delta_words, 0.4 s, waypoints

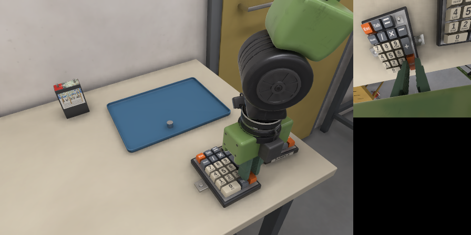R 122 423 311, 0 100 0, 89 0 46, 15. Base. Camera 452, -3 65 76, 100 5 0

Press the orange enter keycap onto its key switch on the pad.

R up 1 tipaway 0 open 15 B500500500
